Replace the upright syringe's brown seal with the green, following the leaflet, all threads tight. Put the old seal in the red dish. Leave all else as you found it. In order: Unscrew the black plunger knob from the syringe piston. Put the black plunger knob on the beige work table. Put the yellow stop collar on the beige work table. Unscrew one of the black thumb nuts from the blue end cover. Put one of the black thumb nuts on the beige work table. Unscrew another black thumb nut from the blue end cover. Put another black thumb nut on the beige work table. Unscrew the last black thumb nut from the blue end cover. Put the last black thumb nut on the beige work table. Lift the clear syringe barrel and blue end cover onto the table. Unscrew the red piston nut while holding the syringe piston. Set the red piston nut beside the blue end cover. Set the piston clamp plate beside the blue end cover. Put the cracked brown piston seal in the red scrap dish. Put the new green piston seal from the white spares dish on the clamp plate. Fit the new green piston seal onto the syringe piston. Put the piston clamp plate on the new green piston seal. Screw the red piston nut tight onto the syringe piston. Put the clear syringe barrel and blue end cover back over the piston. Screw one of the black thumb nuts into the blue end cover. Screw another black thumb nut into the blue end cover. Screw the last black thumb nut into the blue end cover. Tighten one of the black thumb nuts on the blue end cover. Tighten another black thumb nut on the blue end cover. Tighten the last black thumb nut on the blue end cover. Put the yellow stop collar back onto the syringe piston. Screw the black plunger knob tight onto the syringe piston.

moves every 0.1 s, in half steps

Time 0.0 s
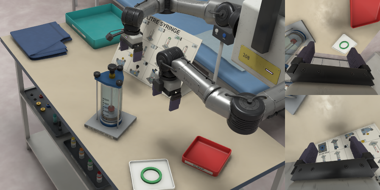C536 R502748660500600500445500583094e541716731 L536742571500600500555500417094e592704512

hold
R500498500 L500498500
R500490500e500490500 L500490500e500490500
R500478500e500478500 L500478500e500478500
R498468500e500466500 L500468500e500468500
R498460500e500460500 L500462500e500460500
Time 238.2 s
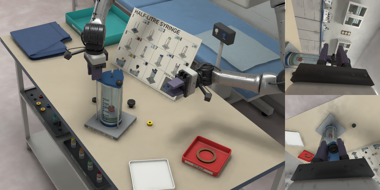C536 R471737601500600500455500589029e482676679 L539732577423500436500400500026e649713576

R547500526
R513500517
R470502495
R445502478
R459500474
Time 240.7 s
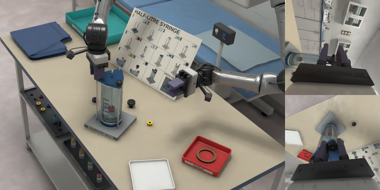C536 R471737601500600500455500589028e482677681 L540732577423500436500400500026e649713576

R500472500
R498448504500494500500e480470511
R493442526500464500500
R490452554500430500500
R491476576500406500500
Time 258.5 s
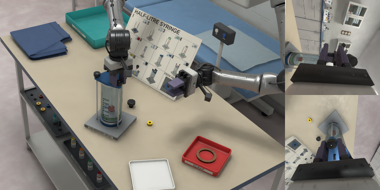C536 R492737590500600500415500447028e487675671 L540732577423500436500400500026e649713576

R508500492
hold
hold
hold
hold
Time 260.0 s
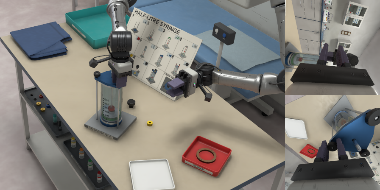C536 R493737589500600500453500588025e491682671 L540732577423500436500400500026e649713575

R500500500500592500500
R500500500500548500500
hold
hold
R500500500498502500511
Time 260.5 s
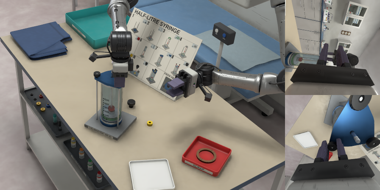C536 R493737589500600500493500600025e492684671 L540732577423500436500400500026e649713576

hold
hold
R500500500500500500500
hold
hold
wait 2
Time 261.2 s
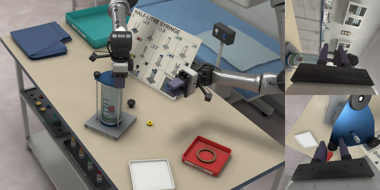C536 R493737589500600500493500600036e492684671 L540732577423500436500400500026e649713576

R500476500
R498450500500496500500
R488440505500470500500
R479450513500440500500
R469472519500416500500e469466517
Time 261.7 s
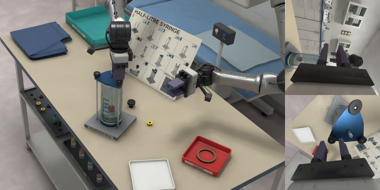C536 R492728590500600500479500598036e487679673 L540732577423500436500400500026e649713576

R463490522502402500500
R461500522502396500500
R461502522500394500500
R459502522500394500500
R461502522500394500500
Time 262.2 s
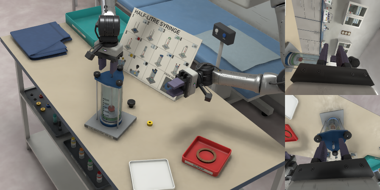C536 R481726596500600500407500536036e481673678 L540732577423500436500400500026e649713576

R461502522500394500500e481478519
R463500522500396500500e481474517
R467500519500410500500e485480515
R475500515500426500500e491490512
R484502509500456500500
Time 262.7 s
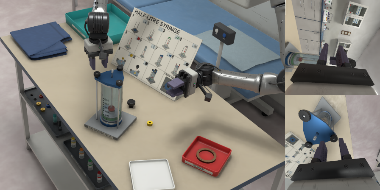C536 R472726601500600500411500453036e477668682 L540732577423500436500400500026e649713576

R494500502
hold
hold
R500510500500500500493
R500522500
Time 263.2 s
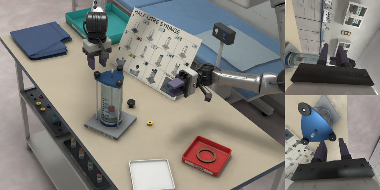C536 R471727601500600499415500447036e477668682 L540732577423500436500400500026e649713576

R502536500
R502542500
R500540500
R500534498
R505518484
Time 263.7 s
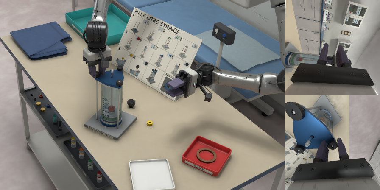C536 R471736601500600500415500447029e480673681 L540732577423500436500400500026e649713576

R511506472
R515500479
R510500502
R491500534
R472500553
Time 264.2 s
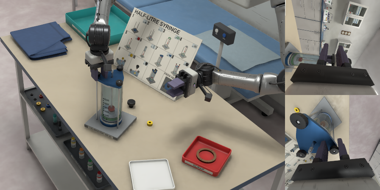C536 R473737600500600499415499447030e481674680 L540732576423500436500400500026e649713576

R472502541
R483502513
R503500484
R517498473
R515498481
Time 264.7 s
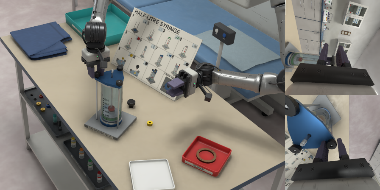C536 R470737602500600499415500447029e480674682 L540732577423500436500400500026e649713576

R506500494
hold
R500500500500500500484
hold
hold
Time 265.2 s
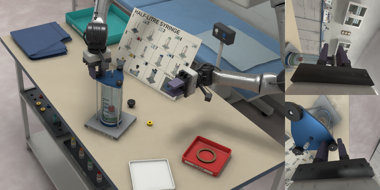C536 R471737601500600500415500447029e480674681 L540732577423500436500400500026e649713576

hold
hold
hold
R500500500500508500500
R500500500500546500500e500500498
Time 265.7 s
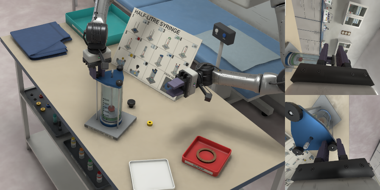C536 R471737601500600500414500449025e480674681 L540732577423500436500400500026e649713576

R500500500500588500500
R500500500500608500500
R500500500500614500500
R500500500500614500500e504510500
R502500500500614500500
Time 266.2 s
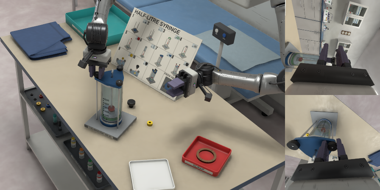C536 R471737601500600500407500536025e481677682 L540732577423500436500400500026e649713576

R502500500500616500500
R502500500500616500500
R500500498500616500500
R500500498500608500500e508512500
R500500500498572500500
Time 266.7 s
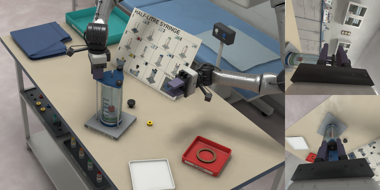C536 R471737601500600500480500598025e483681682 L540732577423500436500400500026e649713576

hold
hold
hold
R500500500500502500511
hold
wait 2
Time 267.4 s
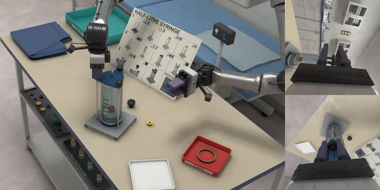C536 R471737601500600500493500600028e483681682 L540732577423500436500400500026e649713576

hold
hold
hold
hold
R500476500
R502450500500496500500
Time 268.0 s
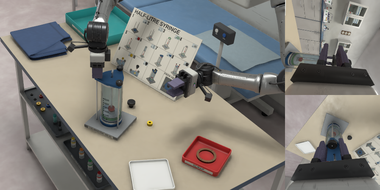C536 R471736601500600500494500600036e483681682 L540732577423500436500400500026e649713576

R508440506500470500500
R521452513502440498500
R533472519502414500500e481478521
R537490520500402500500e483484523
R537500522500396498500e485488523
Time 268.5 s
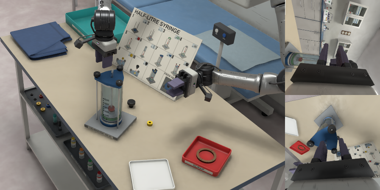C536 R478726605500600500434500575036e478675687 L540732577423500436500400500026e649713576

R537502522502394498500
R539502522500394500500
R539502522500396500500
R539502522500396500500
R537500522502396500500
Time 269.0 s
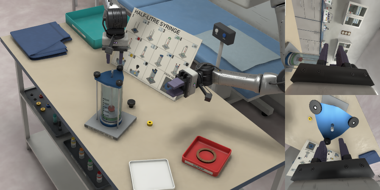C536 R488726612500600500401500489036e475673692 L540732577423500436500400500026e649713576

R533500519502408500500e490484508
R525500515500428498500e492484506
R514502509500458498500
hold
hold
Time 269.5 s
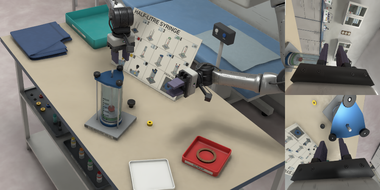C536 R493726614500600500415500447036e474671694 L540732577423500436500400500026e649713576

hold
R500510498
R500522498
R500534500
R500540502
R500540502
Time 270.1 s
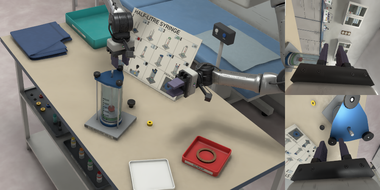C536 R493733614500600500415500448036e475674693 L540732577423500436500400500026e649713576

R500532500
R498520500
R500508500
hold
R500498500500500500477
hold
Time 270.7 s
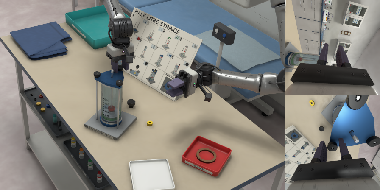C536 R493737614500600500415500448036e476676693 L540732577423500436500400500026e649713576

hold
hold
hold
R500500498
R500500498500508500500
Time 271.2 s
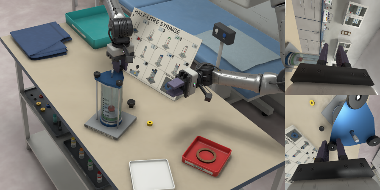C536 R493737614500600500415501448024e476676693 L540732577423500436500400500026e649713576

R500500498500544500500
R500500498500586502500
R500500498500608502500
R500500498500612502500e508520504
R500500498500614502500
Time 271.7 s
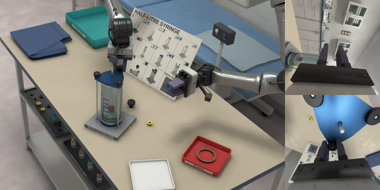C536 R493737614500600500401500515024e478681694 L540732577423500436500400500026e649713576

R500500498500608500500
R500500500500570500500
R502500500500528500500
hold
hold
R502500500500502500512
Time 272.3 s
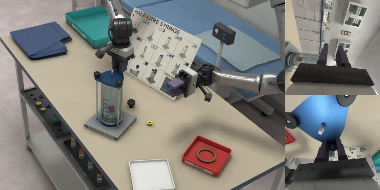C536 R492737614500600500421500561024e480684695 L540732577423500436500400500026e649713575

hold
hold
hold
hold
hold
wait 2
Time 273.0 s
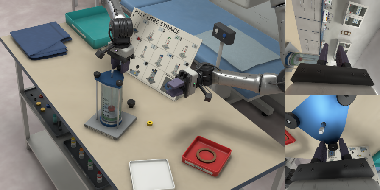C536 R493737614500600500421500562036e480684695 L540732577423500436500400500026e649713576

R500472500500500500508
R506446498500494500500
R531442487500462500500
R567458477500428500500e498472462
R595480468500406500500
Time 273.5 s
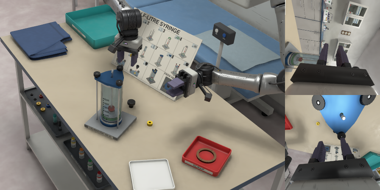C536 R502726611500600500405500532044e478679691 L540732577423500436500400500026e649713576

R599500466500396500500
R597526466500396498500
R589550470500406498500
R569576477500428500500
R545596484500452500500
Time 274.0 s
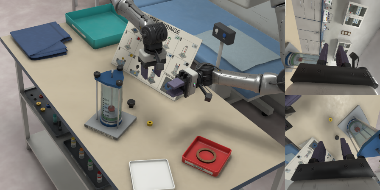C536 R524738604500600500411500454044e486681677 L540732577423500436500400500026e649713576

R524608493500476500500e533538485
R510612498500490500500
R500614500
R500614502
R498608502
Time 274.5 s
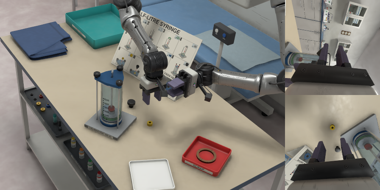C536 R526765603500600501415501447044e496693675 L540732577423500436500400500026e649713576

R498600500
R498584500
R500564500
R498534500
R498512500
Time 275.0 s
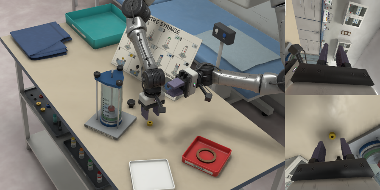C536 R526784603500600500415500447044e505701673 L540732577423500436500400500026e649713576

hold
hold
R502510500
R504522500
R504536500
